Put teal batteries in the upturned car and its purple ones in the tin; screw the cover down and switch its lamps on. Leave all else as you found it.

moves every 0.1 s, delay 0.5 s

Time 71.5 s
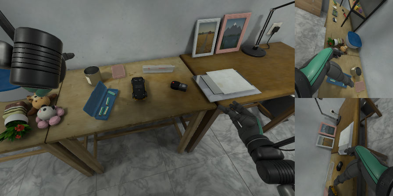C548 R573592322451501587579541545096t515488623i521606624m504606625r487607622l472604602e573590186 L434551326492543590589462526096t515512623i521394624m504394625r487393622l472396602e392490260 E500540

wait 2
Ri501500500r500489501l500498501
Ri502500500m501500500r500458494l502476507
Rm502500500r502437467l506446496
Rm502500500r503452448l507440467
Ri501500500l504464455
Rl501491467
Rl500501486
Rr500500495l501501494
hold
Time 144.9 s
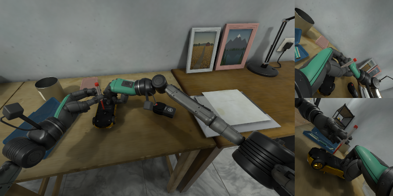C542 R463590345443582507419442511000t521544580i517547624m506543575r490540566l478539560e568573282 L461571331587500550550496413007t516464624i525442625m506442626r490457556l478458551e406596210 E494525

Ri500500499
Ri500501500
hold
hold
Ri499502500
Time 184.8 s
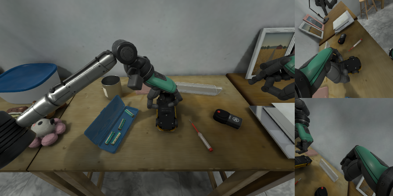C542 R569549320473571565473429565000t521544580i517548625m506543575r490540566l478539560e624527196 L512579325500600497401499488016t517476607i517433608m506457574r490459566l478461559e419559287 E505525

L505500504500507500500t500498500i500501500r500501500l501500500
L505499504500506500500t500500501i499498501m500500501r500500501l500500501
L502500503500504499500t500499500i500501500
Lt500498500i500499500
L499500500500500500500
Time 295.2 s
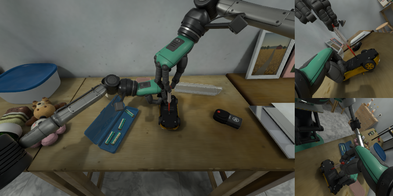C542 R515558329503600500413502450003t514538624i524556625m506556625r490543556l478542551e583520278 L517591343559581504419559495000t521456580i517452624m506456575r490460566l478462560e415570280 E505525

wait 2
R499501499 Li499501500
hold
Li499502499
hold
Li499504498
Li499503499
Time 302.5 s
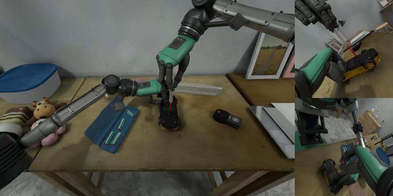C542 R517558331502600495417499444003t515539623i524556625m506557625r490543556l478542551e578521281 L517591343559581504419559495000t521456580i517452625m506456575r490460566l478462560e415570280 E505525

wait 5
R499500500
R498500500
R498501499
hold
R500500500
hold
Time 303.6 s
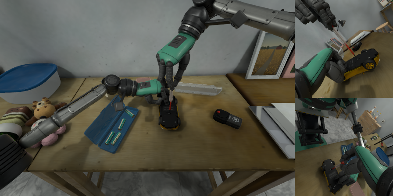C542 R517557331502600495417499444003t515539624i524556625m506557625r490543556l478542551e578520281 L517591343559581504419559495000t521456580i517452625m506456575r490460566l478462560e415570280 E505525

hold
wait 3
R500501500
R500502500
hold
R501501500t501511496i498492497m500495499
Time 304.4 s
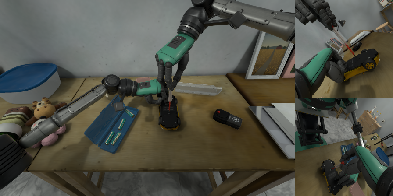C542 R517557330502600495417499444003t515539624i524556625m506557625r490543556l478542551e578520281 L517591343559581504419559495000t521456580i517452625m506456575r490460566l478462560e415570280 E505525

hold
R500501500
hold
hold
R504502506496500502500
R507502510492499504500
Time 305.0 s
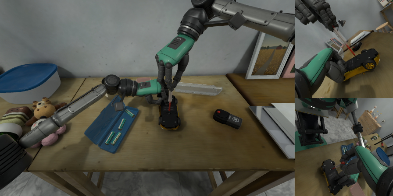C542 R517558330502600495417499444003t515539624i523556625m506557625r490543556l478542551e578521281 L517591343559581504419559495000t521456580i517452625m506456575r490460566l478462560e415570280 E505525

R505502509493497504500
R501502504497495502500
R500502501500495500500
R500502499501498499500
R495501493506499496500
R491501487510501493500
R493501489509506495500e522490492
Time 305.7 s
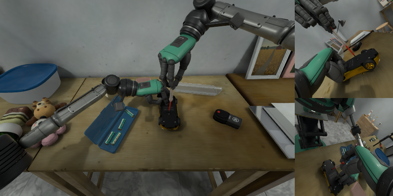C542 R518558333498599488418491444003t515539624i523556625m506557625r490543556l478542551e574523282 L517591343559581504419559495000t521456580i517452625m506456575r490460566l478462560e415570280 E505525

R498501495504510498500e519494492
R501501500501509500500e512498495
R501501502499504501500
R505501508494501504500
R509502514490499507500
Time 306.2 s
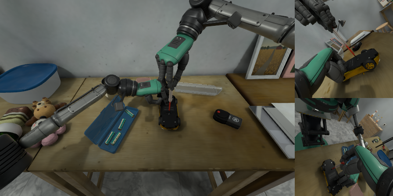C542 R517558331503600495420499440003t515539624i523556625m506557625r490543556l478542551e576521282 L517591343559581504419559495000t521456580i517452625m506456575r490460566l478462560e415570280 E505525

R507502512491494506500
R502502505496490503500
R499501500
R499501499501496499500
R496501493506499496500
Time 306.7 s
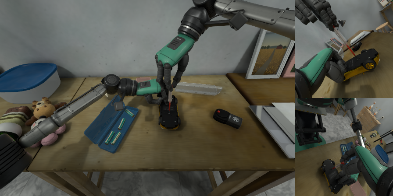C542 R517558330502600495414500449003t515539624i523556625m506557625r490543556l478542551e580520280 L517590343559581504419559495000t521456580i517452625m506456575r490460566l478462560e415570280 E505525

R491500487510500493500
R493500488509505494500e520488492
R498500495504508498500
R501501500500507500500
R501501502499503501500
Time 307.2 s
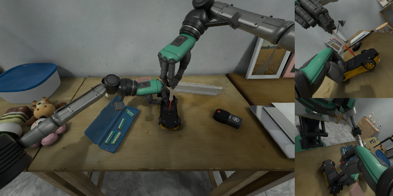C542 R518558333498599488419491441003t515539624i523556625m506557625r490543556l478542551e573523283 L517590343559581504419559495000t521456580i517452625m506456575r490460566l478462560e415570280 E505525

R505501508494501504500
R509501514490500507500
R508502512492498506500
R502502505497495502500
R497501497502496498500
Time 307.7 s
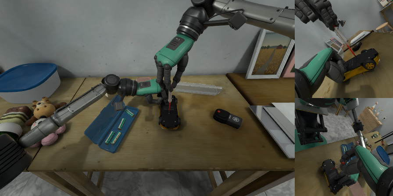C542 R516558329504600498415503447003t515539624i523556625m506557625r490543556l478542551e580519280 L517590343559581504419559495000t521456580i517452625m506456575r490460566l478462560e415570280 E505525

R495501493505498497500
R497501494504499497500 Li500502499
hold
hold
hold
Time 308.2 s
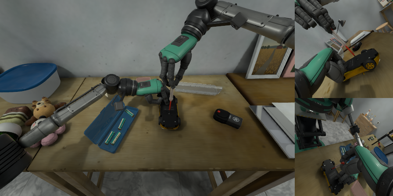C542 R518558333497599488416491446003t515539624i523556625m506557625r490543556l478542551e575522282 L517590342559581504419559495000t521456580i517452624m506456575r490460566l478462560e415569279 E505525

R499501499501500499500 Li499500499
R498501497502500499500
R497501496503500498500 Li499499500
R497501497503500498500t502511496i499492497m500495497
Li499498500
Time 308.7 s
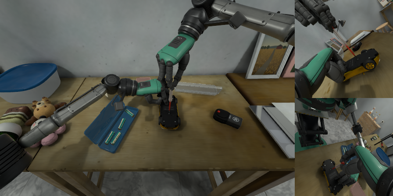C542 R517558331501600493417497444003t515539624i523556625m506557625r490543556l478542551e577521281 L517590343559581504419559495000t521456580i517453624m506456575r490460566l478462560e415570280 E505525

hold
R500500500 Li499497500
Li498496500
hold
Rt501506498i499496499m500497499 Li498495501
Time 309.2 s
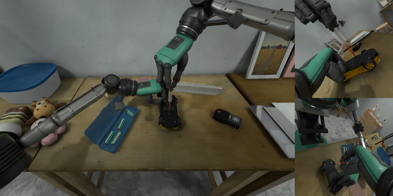C542 R516558330504600497417501444003t515539624i523556625m506557625r490543556l478542551e578520281 L517590343559581504419559495000t521456580i517453624m506456575r490460566l478462560e415570280 E505525

Rt500501500i500499500m500499500
Rt500499500i500501500m500501500 Li498495501
Rt500499500i500502500m500502500
Rt500498500m500502500 Li498495501
Ri500501500 Li498494501
Li498494501
Ri500501500r500499502l500499501
Rt500499500i500502500m500501500r500500504l500499503
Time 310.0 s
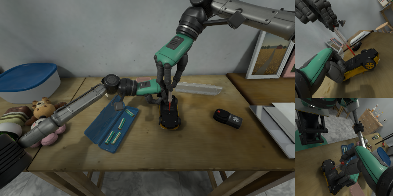C542 R516558330504600497417501444006t515537624i524557625m506558625r490543556l478542551e578520280 L517590343559581504419559495000t521456580i517451625m506456575r490460566l478462560e415570280 E505525

Rt500498500r500499503l501498506
Rr500499506l500500504
Rl500500502
Rr500499505l500500502
Rr500500502 Li498495501
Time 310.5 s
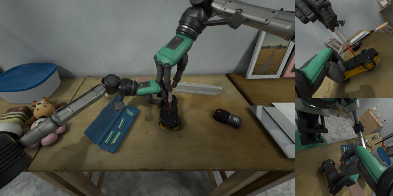C542 R516558330504600497417501444009t515535624i524559625m507560625r490542557l478541551e578520280 L517591343558581504419559495000t521456580i517450625m506456575r490460566l478462560e415569279 E505525

Rr500500502
Rl501500501 Li498494501
Rl501500501 Li498494501
hold
Rl500499501
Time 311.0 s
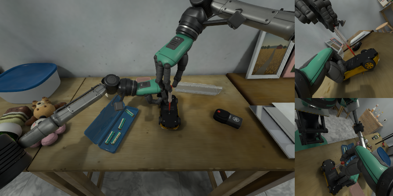C542 R516558330504600497417501444012t515534624i524560625m507561625r490540565l478540557e578520280 L517591343558581504419559495000t521456580i517450625m506456575r490460566l478462560e415569279 E505525

R500500500500503500500
R500500500500508500500e508496496 Li498496500
R500500500501513500500
R500500501501517501500
R500500501501521501500
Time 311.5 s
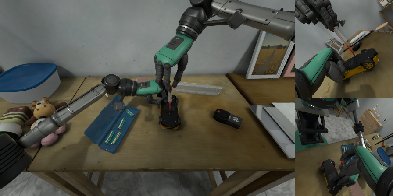C542 R516558330504600497417501444012t515534624i524560625m507561625r490541566l479540558e578520280 L517591343558581504419559495000t521456580i517449626m506456575r490460566l478462560e415570279 E505525

R500500502501525501500
R500499501502529501500e526493484 Li499497500
R500500501502531501500
R500499501502532501500
R500500502502532501500e520488482
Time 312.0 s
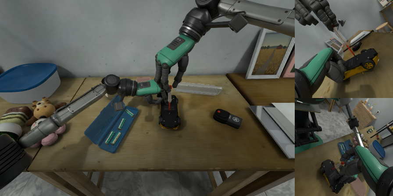C542 R516558330503600497408501462012t515534624i524560625m507561625r490541566l478539559e583519278 L517591343558581504419559495000t521456580i517449625m506456575r490460566l478462560e415570279 E505525

R500499502502532501500
R501500502501532501500
R501500501501533500500
R501500502500533500500e503477487
R501499502500532500500 Li499497500
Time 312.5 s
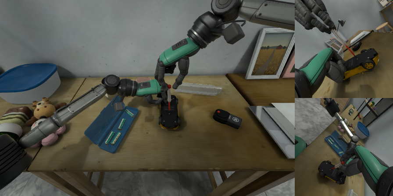C542 R516558331501600499401501513012t515534624i524560625m507561625r490541566l478539559e595517271 L517591343558581504419559495000t521456580i517449625m506456575r490460566l478462560e415570280 E505525

R501500502500532500500
R501499501501532500500 Li499499500
R502500500500533500500e488476495
R502499500500533500500
R502499501500533500500 Li499498500
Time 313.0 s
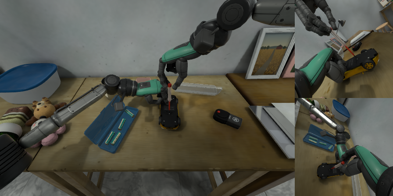C542 R516558332500600500423500564012t515534624i524560625m507561625r490541566l478539559e600508263 L517591343559581504419559495000t521456580i517449625m506456575r490460566l478462560e415569279 E505525

R502500501500532500500e479481502 Li499498500
R502500500500532500500e479487506 Li499498500
R502500500500533500500e480494510 Li499498500
R501500500500533500500 Li499498500
R501501500500532500500 Li499498500
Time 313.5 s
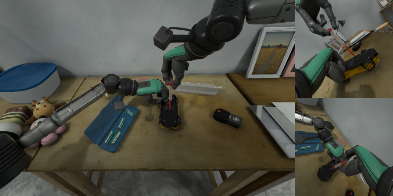C542 R517557332500600500469500595012t515534624i524560625m507561625r490541566l478539559e595496260 L517590342559581504419559495000t521456580i517450625m506456575r490460566l478462560e415569279 E505525

R501500499500532500500
R502500499500532500500e471493508
R502500499499533500500
R502500499499533500500
R501499498500532499500
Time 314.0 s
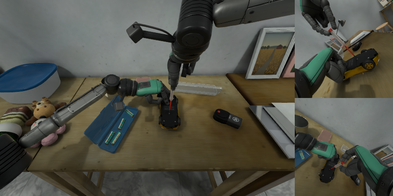C542 R518558332500600501525500597012t515534624i524560625m507561625r490541566l478539559e585491264 L517591343559581504419559495000t521456580i517450625m506456575r490460566l478462560e415570279 E505525

R501500498500530499500e479508512
R501500498500528500500 Li499497500
R501500499499524500500
R501500499500520500500
R500500499500515500500
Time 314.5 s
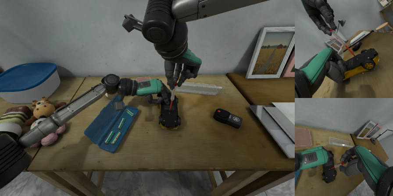C542 R519558332500600500573500568012t515534624i524560625m507561625r490541566l478539559e572488268 L517590342559581504419559495000t521456580i517450625m506456575r490460566l478462560e415569279 E505525

R500500500500510500500
R500500500500505500500
R500500500500502500500
hold
hold
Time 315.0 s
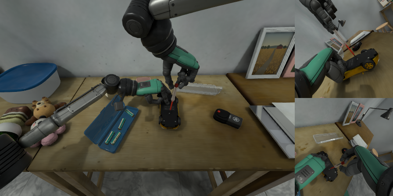C542 R520558331500600501595500531012t515534624i524560625m507561625r490541566l478539559e563492273 L517591342559581504419559495000t521456580i517450625m506456575r490460566l478462560e415569279 E505525

hold
Rt500504500i500495500m500495500
hold
Ri500495500m500495500
Rt500499500i500494500m500500499
Rt500503499i499498499m500498499l501500500
Rt501508497i499498498m499496498r500500498l501500499
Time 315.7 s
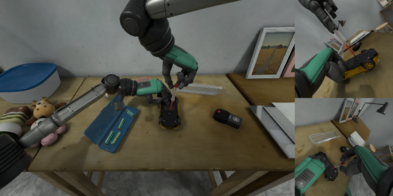C542 R519558331500600500597500524012t515534624i524560625m507561625r490541566l478539559e561493274 L517591343559581504419559495000t521456580i517450625m506456575r490460566l478462560e415570279 E505525

Rt501509497r500500497l501501497
Rt501508498
R501500500i499497499m500496498r500500497l501500497 Li499497500
Rr500500497l500500498 Li499497500
R500501501l500500498 Li499497500
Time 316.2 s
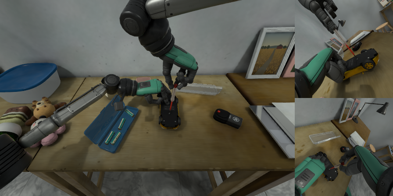C542 R519558331500600500597500525006t515534624i524554626m507557625r490541566l478539559e561493274 L517591343559581504419559495000t521456580i517450625m506456575r490460566l478462560e415570279 E505525

Rr500500497l500501498 Li499497500
R500501500l500501498 Li499497500
Rt500507498m500496498r500501497l500501498 Li499497500
R500501500l500501498 Li499497500
R500502500t500508497i499496499m500495498r500501498 Li499497500
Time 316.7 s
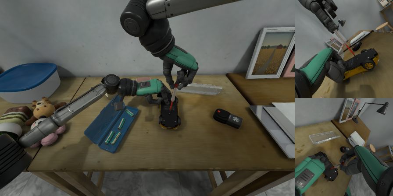C542 R520558331500600500597500525004t515537624i524555625m506556625r490540562l479540555e561493274 L517591343559581504419559495000t521456580i517450625m506456575r490460566l478462560e415570279 E505525

Rr500501498 Li499497500
Rt501509497 Li499497500
Rr500501499 Li499497500
Rr500501499
hold
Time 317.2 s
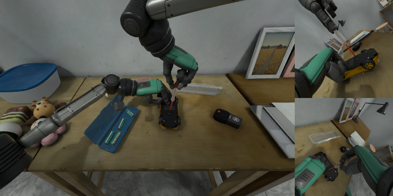C542 R520558331500600501597500525004t515537624i524555625m506556625r490541558l478541552e561493274 L517591343559581504419559495000t521456580i517450625m506456575r490460566l478462560e415570279 E505525

hold
R500501501500496500500
R500501501500490500500
R500501501500484500500
R499501501499478500500
R499501502499472500500
R499501502500467500500t499509497e525496491
R499501502500463500500
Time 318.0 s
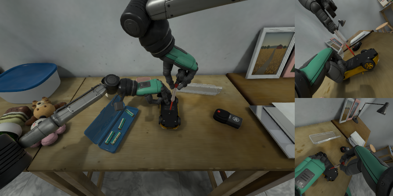C542 R520558331500600501597500526003t515537623i524555625m506556625r490543556l478541551e561493274 L517591343559581504419559495000t521456580i517450625m506456575r490460566l478462560e415570280 E505525

R498501502500460500500
R497502502500458500500e535504488
R497502502500458501500
R497501501500458501500
R498501501500458500500e534515489
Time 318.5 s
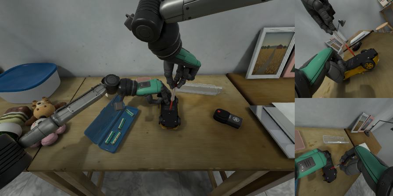C542 R519558332500600500579500562003t516537624i524555625m506555625r490543556l478541551e570491271 L517591343559581504419559495000t521456580i517450625m506456575r490460566l478462560e415570279 E505525

R498501500500458500500
R497501500500459501500
R497501499500459501500t498509497i499495498m500496499e523520494
R498501500500458501500
R498501499500458500500
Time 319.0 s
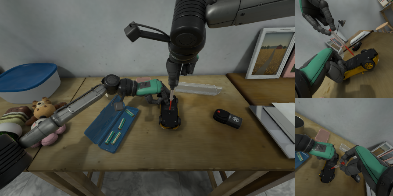C542 R518558333500600500519500598003t516537623i524555625m506555625r490543556l478541551e586494266 L517591343559581504419559495000t521456580i517449625m506456575r490460566l478462560e415570280 E505525

R498502499500458500500
R498501499500459501500 Li499498500
R499501499499459501500e496524513
R499501498499458500500
R499501497499458500500
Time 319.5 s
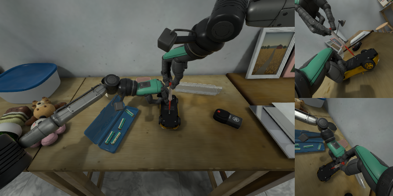C542 R516558332501600500450500587003t515537623i524555625m506556625r490543556l478541551e598503262 L517591343558581504419559495000t521456580i517450625m506456575r490460566l478462560e415570280 E505525

R499502497499458501500e480516519 Li499497500
R499501498499459501500
R499501498500460500500 Li499497500
R500501498500463500500 Li499497500
R501501498499468499500e473501513 Li499497500
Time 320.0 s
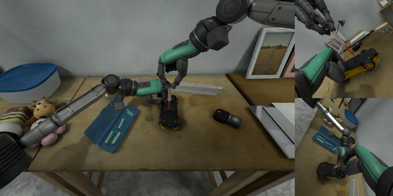C542 R516558332501600501405501532003t515537623i524555625m506556625r490543556l478541551e598515268 L517591343558581504419559495000t521456580i517450625m506456575r490460566l478462560e415570280 E505525

R501501498499474499500
R500501499499480499500
R500501499500486500500t497509497i499496498
R501501499500492500500
R501501500
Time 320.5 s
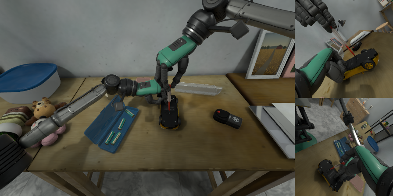C542 R515558330500600501406500465003t515537623i524555625m506556625r490543556l478541551e587522277 L517591343558581504419559495000t521456580i517450625m506456575r490460566l478462560e415570280 E505525

hold
hold
hold
Rt499504499i500498500m500498499
Rt501500500i500500501m500499500
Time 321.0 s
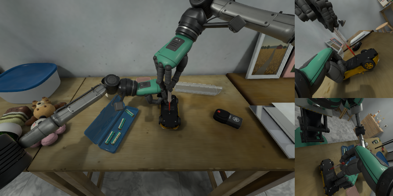C542 R515558330500600501422500437003t514537623i524555625m506556625r490543556l478541551e579521280 L517591343559581504419559495000t521456580i517450625m506456575r490460566l478462560e415570279 E505525

Rt500499500i500501500m500501500
Rt500499500i500502499m500502500
Rt500499500i500502499m500502500
Rt500499500
Rm500501500
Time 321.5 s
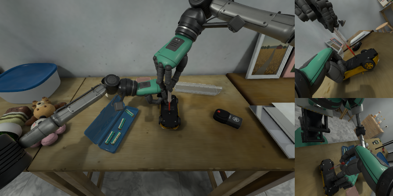C542 R515558330500600501422500437004t514537624i524555625m507556625r490543556l478541551e578522281 L517591343559581504419559495000t521456580i517450625m506456575r490460566l478462560e415570280 E505525

Ri500501500m500501500r500500501
Ri500502501m500502500r500497503l501498503
Ri500502501r500498506l501498506
R500500500500503500500t501499501r500499504
R500500500500508500500i500501500r500500503
R500500501500515500500r500500502l500500502
R500499501500522500500r500500502
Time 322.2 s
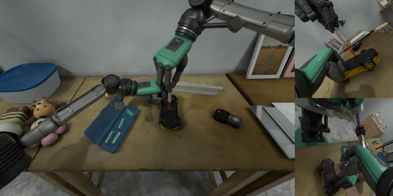C542 R515558330500600500422500437009t514535624i524558625m507559626r490542556l478541551e578522281 L517591343559581504419559495000t521456580i517450625m506456575r490460566l478462560e415570279 E505525

R500499502500529500500r500500502l500500502e526494486
R501499502500536500500r500500502
R501499502500542500500r500500502
R501500502500546501500r500500502
R501499503501548501500e527482476
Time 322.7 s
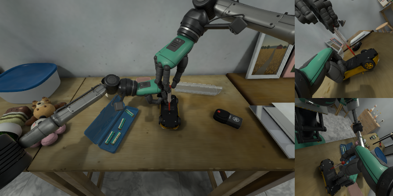C542 R515559330500600500414501449012t515534625i524560625m507560626r490540563l479539558e581522279 L517591343559581504419559495000t521456580i517450625m506456575r490460566l478462560e415570279 E505525

R501499503501549501500
R501499503501549501500
R501499502500549501500e503469484
R502499502500549500500
R503499502500549500500
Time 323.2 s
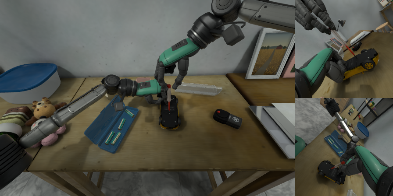C542 R516559331501600500401501515012t515534625i524560625m507560626r490540566l479539559e595519271 L517591343559581504419559495000t521456580i517450625m506456575r490460566l478462560e415570279 E505525

R503500502501550499500
R504500501500550499500e472472504
R503499501500550499500e465474508
R504499500500550499500
R503500500500550499500e458484513
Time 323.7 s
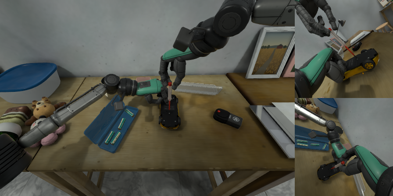C542 R516558332500600500446500584012t515533625i524560625m507560626r490540566l479539559e599505262 L517590342558581504419559495000t521456580i517450625m506456575r490460566l478462560e415569279 E505525

R504500499500550499500
R503500499500548498500
R502500498500546499500e459498513
R501500497499541499500
R501499497499535499500
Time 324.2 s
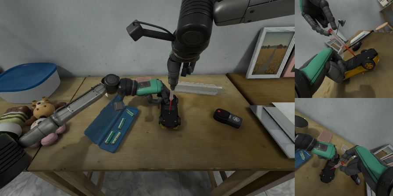C542 R518558332499600500529500596012t515533625i524560625m507560626r490540566l479539559e586492264 L517590342559581504419559495000t521456580i517450625m506456575r490460566l478462560e415569279 E505525

R501500498499527499500
R501500499500520499500
R500500499500512500500
R500500499500506500500
hold
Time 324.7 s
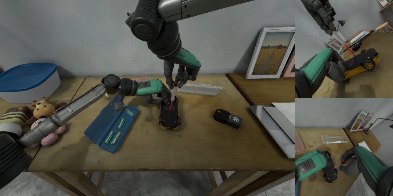C542 R519558332500600501588500548012t515533625i524560625m507560626r490540566l479539559e567490271 L517591343559581504419559495000t521456580i517450625m506456575r490460566l478462560e415570279 E505525

hold
hold
Rt500506500i500495500m500494500
hold
Rt500506500i499495500m500494500
